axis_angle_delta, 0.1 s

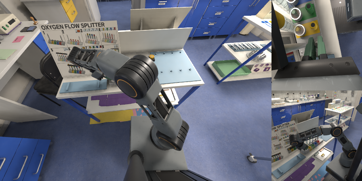R 366 308 70, 1 -65 -76, -100 -1 -1, 9. Base. Camera 8 165 495, 52 -1 -86, -1 -100 0

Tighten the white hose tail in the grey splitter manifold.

position: 0.0 0.1 -0.1; rotation: 0.70 0.71 0.09 0.8; gripper: 1.9
base: 0.0 0.0 0.0
